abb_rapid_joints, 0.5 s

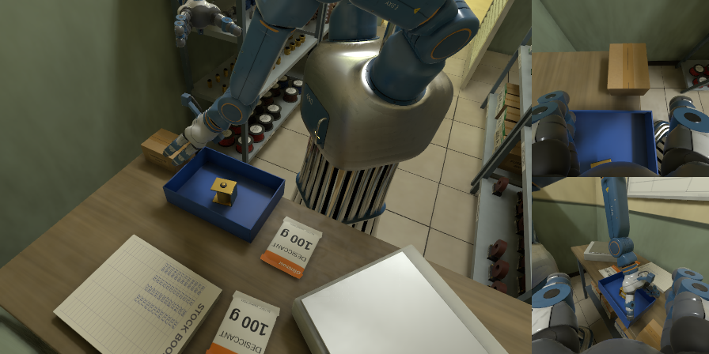R joints 23 43 10 100 50 75 -52, 459 -82 341, -10 98 -17, 99 11 5, 115, tips 0 -72 116, 15 70 117, -15 70 117. L joints 3 55 -1 110 138 20 -97, 549 58 132, 51 -46 -73, -67 -74 0, 115, tips 0 71 116, 15 -70 117, -15 -70 117. Torso joints 337. Camera 548 698 660, -21 -64 -74, -96 28 3
T_ROB_R: MoveAbsJ [23.3,42.9,10.2,99.6,49.8,75.0,-52.0], vmax, fine, tool0;
T_ROB_R: g_MoveTo 114.6;
T_ROB_R: Set_thumb [0.0,-71.6,115.8];
T_ROB_R: Set_index [15.2,70.4,117.4];
T_ROB_R: Set_middle [-15.2,70.4,117.4];
T_ROB_L: MoveAbsJ [2.8,55.2,-1.4,109.6,138.0,20.2,-97.3], vmax, fine, tool0;
T_ROB_L: g_MoveTo 114.6;
T_ROB_L: Set_thumb [0.0,71.0,115.8];
T_ROB_L: Set_index [15.5,-69.6,117.5];
T_ROB_L: Set_middle [-14.9,-70.2,117.3];
Set_torso [336.9];

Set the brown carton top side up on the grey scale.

T_ROB_L: MoveAbsJ [-0.6,59.1,2.2,100.2,135.7,10.0,-92.9], vmax, fine, tool0;
T_ROB_L: Set_thumb [0.0,71.8,115.1];
T_ROB_L: Set_index [15.5,-70.3,117.2];
T_ROB_L: Set_middle [-14.9,-70.5,117.2];
